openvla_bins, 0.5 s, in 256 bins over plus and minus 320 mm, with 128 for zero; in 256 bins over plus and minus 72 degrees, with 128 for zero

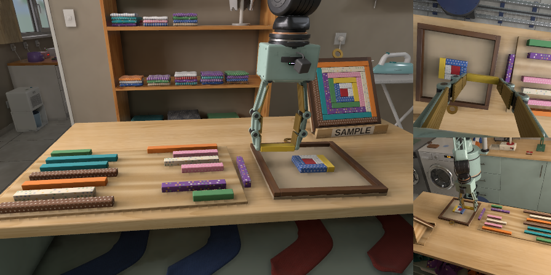R 184 7 706, -1 92 39, -100 2 -6, 88. Base. Camera 371, 0 -92 -40

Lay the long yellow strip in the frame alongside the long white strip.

163 127 147 129 129 128 116 128 128 128
